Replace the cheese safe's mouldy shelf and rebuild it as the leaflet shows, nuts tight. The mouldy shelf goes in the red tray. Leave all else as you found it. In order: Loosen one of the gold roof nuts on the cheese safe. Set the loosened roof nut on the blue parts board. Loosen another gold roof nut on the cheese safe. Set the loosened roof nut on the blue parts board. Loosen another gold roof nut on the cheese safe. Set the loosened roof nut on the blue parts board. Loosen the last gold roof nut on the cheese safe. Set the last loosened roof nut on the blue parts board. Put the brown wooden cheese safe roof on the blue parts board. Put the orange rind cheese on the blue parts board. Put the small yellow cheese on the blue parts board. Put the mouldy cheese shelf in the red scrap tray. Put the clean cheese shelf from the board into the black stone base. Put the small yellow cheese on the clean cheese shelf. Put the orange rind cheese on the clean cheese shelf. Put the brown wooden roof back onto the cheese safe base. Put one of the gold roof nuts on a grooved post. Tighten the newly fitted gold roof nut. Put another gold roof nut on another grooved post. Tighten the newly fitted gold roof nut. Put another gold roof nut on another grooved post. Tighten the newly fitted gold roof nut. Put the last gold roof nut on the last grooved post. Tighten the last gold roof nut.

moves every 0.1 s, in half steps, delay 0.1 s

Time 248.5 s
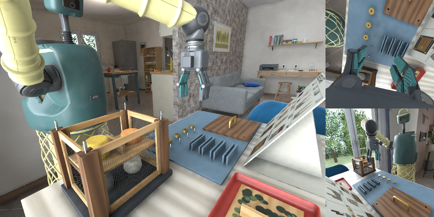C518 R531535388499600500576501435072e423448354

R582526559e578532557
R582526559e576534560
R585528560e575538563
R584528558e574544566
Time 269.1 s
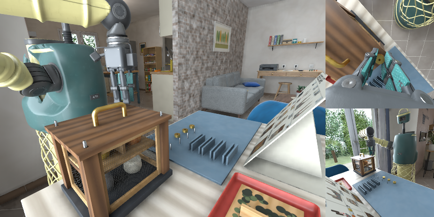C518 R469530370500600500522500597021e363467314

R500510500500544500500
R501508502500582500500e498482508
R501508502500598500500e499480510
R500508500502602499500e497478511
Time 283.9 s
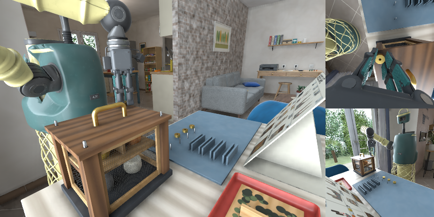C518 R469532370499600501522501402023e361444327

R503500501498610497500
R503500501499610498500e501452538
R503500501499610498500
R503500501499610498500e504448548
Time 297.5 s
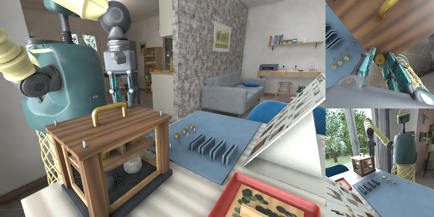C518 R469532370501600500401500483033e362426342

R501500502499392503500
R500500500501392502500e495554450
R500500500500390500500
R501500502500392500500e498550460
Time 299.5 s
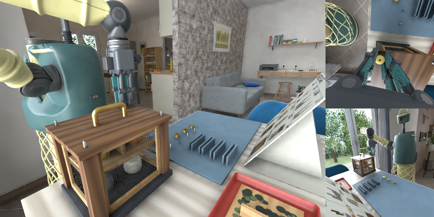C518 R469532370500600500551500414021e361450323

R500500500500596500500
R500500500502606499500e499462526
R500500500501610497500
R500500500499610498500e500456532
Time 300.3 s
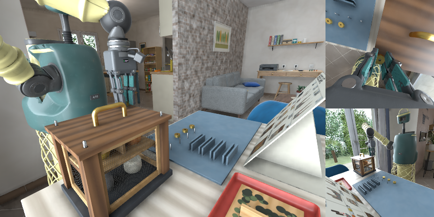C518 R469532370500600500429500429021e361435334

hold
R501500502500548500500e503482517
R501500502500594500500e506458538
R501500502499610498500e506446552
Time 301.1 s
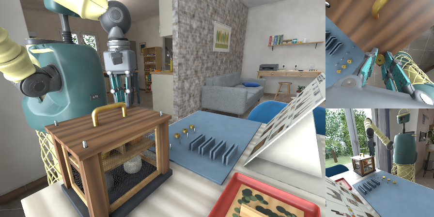C518 R469532370500600501407500536021e364419351

hold
hold
R500500500498502501500
hold
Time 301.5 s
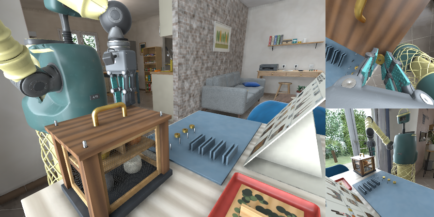C518 R469532370500600501411500545021e364417352

hold
hold
hold
R500500500500534500500e503484521
R500500500499562498500
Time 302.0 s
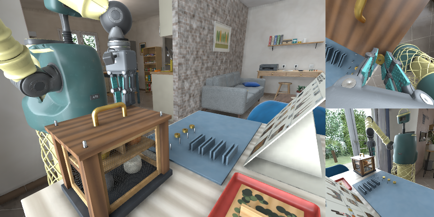C518 R469532370500600501415500553021e365416354

R500500500497546499500
R500500500498520501500
Re500500500
hold
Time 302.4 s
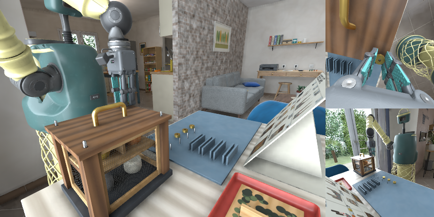C518 R469532370500600500427500568022e366413359

hold
R500500500500504500514
hold
hold
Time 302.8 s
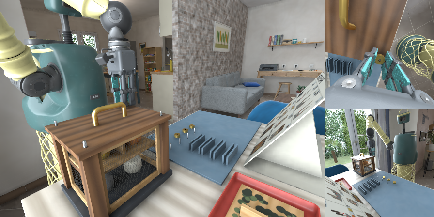C518 R469532370500600500428500569037e366413359

hold
R499494503
R499472503
R502448503500496500500
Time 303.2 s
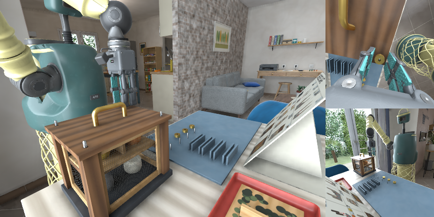C518 R469530370500600500428500570036e365412360

R517442513500476500500e487502494
R533452525500454500500e509516479
R548476532501436502500e533524474
R558494541501424502500e552532470
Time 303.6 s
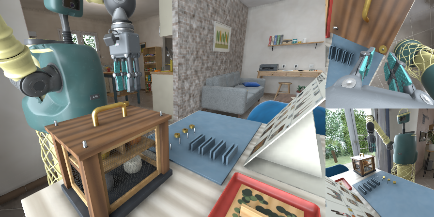C518 R475520375500600500410500544036e366415357

R559506542500418500500e560538468
R554514538500418500500e560540468
R549524537500418500500e561544470
R547532533500418500500e559546471
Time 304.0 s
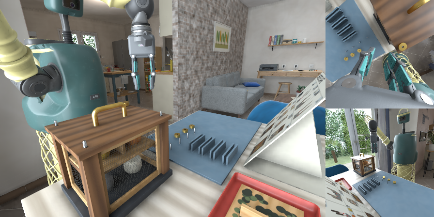C518 R487523383500600500401500483036e380423350

R543540531500420500500e558548472
R540546530500418500500e557550474
R536550528500418500500e555552475
R535554528502420499500e553554476
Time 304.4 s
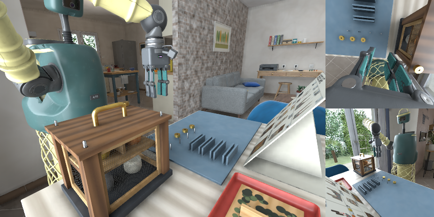C518 R496532389500600499430499429036e393434345

R534558527502420499500e555556480
R535558524500418500500e555556483
R534558524500418500500e555556487
R535556526500420500500e552556491
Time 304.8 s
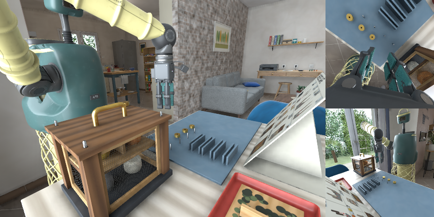C518 R504545395500600500485500401036e405446341

R535556526500420500500e551558492
R534558524500420500500e550558495
R532564523500424500500e548558495
R529568523502432499500e545556497
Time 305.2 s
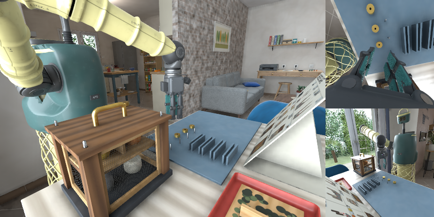C518 R511559400499600500544500410036e417459340

R518562515501456497500e533544497
R506552506499482498500
R500528500
R500508500
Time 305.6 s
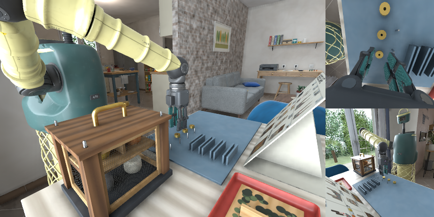C518 R514570402500600500561500421036e422466340

R500500500500500500500
hold
hold
R496516500
R493534500
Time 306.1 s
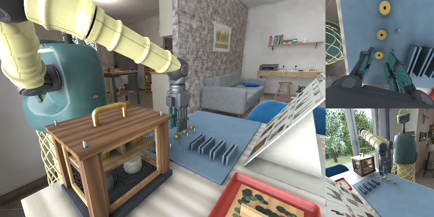C518 R514570402500600500561500421036e422466340

R497536499e506520494
R500528500
R500518500
hold
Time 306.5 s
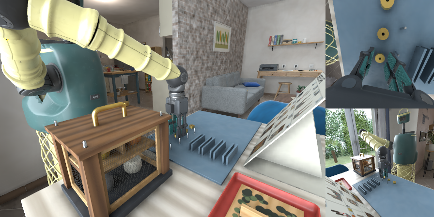C518 R513577402500600500561500421036e423469339

R501502502
hold
R500500500
hold
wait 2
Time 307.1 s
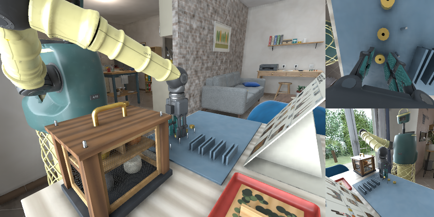C518 R513578402500600500561500421036e424470340

R500500500500500500475
hold
hold
hold
hold
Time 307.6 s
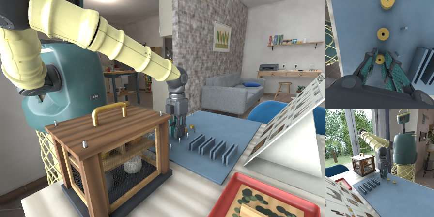C518 R513578402500600500561500421021e424470340

hold
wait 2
R498472501
R496442498500498500500e479476496
R493416488500488500500e465470488
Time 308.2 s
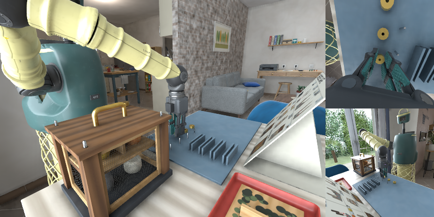C518 R513572402500600500562500421021e421467339

R488408475500478500500e456470484
R482408464500470500500e449474479
R475410457500462500500e442482471
R474412450498458501500e442484471
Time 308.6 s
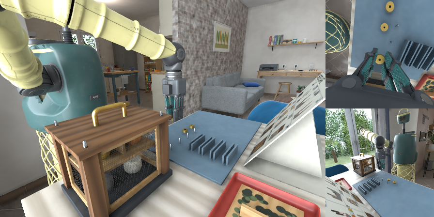C518 R509552394501600500578500437021e410461334

R474414450499458503500e444486474
R474414450499458503500e446488478
R473414449498456501500e446490478
R471420441498454501500e445494476
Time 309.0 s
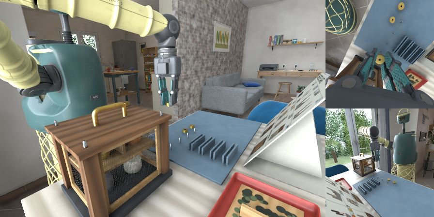C518 R503533383501600500594500465021e397459328

R467428434499454503500e443502473
R463446427499454503500e441512469
R460460417498452501500e437518467
R456476410498454501500e433526464
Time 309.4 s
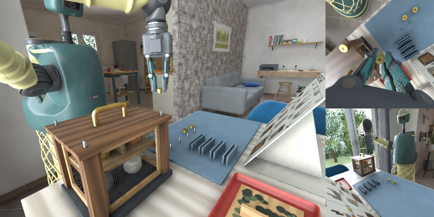C518 R495520367500600500600500500021e383461322

R455490408498456501500e434530466
R455498408499458503500e435532468
R454500407499458503500e436534470
R455500408498458501500e438534473
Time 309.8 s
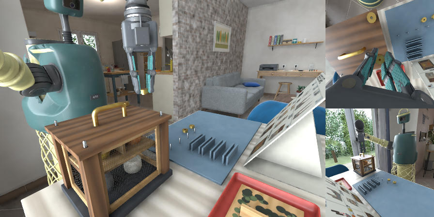C518 R486519349500600501596500529021e372466316

R455500408498458501500e439532477
R453498409498458501500e442532480
R454498411498458501500e444530483
R456500410498458501500e448528486
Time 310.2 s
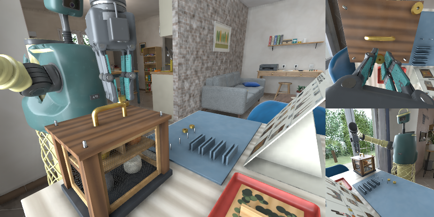C518 R474519326500600500579500561021e356475310

R459500415498460501500e455526489
R465498430498468501500e464518493
R474498450498478501500e476514495
R486498476498488501500
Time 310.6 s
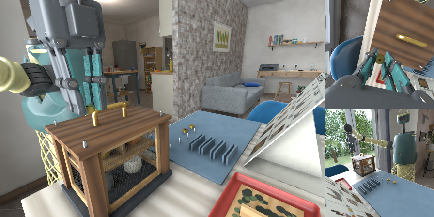C518 R466519310500600500562500579021e347480308

hold
R501498502500498500500
hold
R501498502
